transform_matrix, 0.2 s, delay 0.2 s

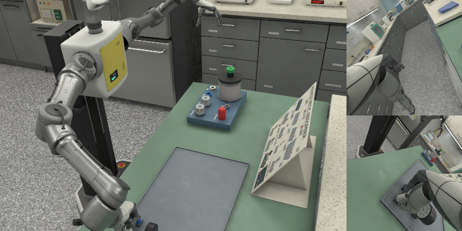R 473 -697 37, 15 1 -99, -9 100 0, 9, tips 16 33 134, 17 69 135, 7 47 80, -11 44 71. L 443 538 275, -1 0 -100, -93 -36 1, 104, tips 9 10 133, 25 -112 135, 7 -113 135, -11 -113 131. Base. Camera 888 -1304 954, -29 77 -56, 95 31 -7
right matrix: -0.984 -0.088 0.154 0.473 -0.087 0.996 0.013 -0.697 -0.155 0.000 -0.988 0.037; gripper: 0.009; thumb: 0.016 0.033 0.134; index: 0.017 0.069 0.135; middle: 0.007 0.047 0.080; ring: -0.011 0.044 0.071
left matrix: 0.361 -0.933 -0.005 0.443 -0.933 -0.361 -0.004 0.538 0.002 0.006 -1.000 0.275; gripper: 0.104; thumb: 0.009 0.010 0.133; index: 0.025 -0.112 0.135; middle: 0.007 -0.113 0.135; ring: -0.011 -0.113 0.131
base: 0.000 0.000 0.000

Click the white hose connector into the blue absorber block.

right gripper: 0.000; thumb: 0.018 0.053 0.127; index: 0.019 0.049 0.129; middle: 0.007 0.047 0.076; ring: -0.011 0.044 0.068
left matrix: 0.361 -0.933 -0.005 0.443 -0.933 -0.361 -0.005 0.538 0.003 0.007 -1.000 0.275
